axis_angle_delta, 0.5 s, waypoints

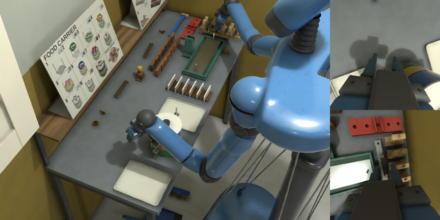R 638 -647 918, 38 -19 -90, 17 -95 27, 32. L 548 224 904, 40 -13 -91, -33 -95 -1, 45. Base. Camera -193 1068 2315, 38 -55 -74, -82 -57 0

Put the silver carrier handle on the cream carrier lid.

right position: 1.0 -0.5 -2.5
left position: 0.0 0.0 0.0
base: 0.0 0.0 0.0
